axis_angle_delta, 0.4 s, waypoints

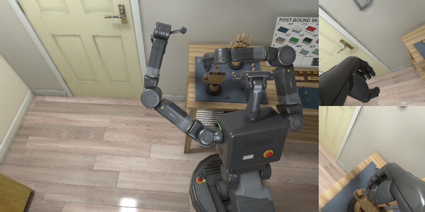R 492 117 979, 3 0 -100, 100 3 3, 8, tips 14 35 125, 20 58 127, 4 57 127, -13 70 122, -28 72 109. L 567 353 1101, 0 0 -100, -100 0 0, 29, tips 15 -25 124, 21 -69 125, 4 -69 125, -12 -70 122, -28 -72 109. Base. Camera -347 490 1917, 56 -6 -83, -16 -99 -4

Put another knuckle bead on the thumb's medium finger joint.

right position: 0.0 0.0 -2.8; gripper: 0.0; thumb: 0.0 0.8 -0.2; index: 0.0 -0.5 -0.1; middle: 0.0 -0.4 -0.2; ring: 0.0 0.0 0.0; little: 0.0 0.0 0.0
left position: 0.0 0.0 0.0; thumb: 0.0 0.0 0.0; index: 0.0 0.0 0.0; middle: 0.0 0.0 0.0; ring: 0.0 0.0 0.0; little: 0.0 0.0 0.0
base: 0.0 0.0 0.0
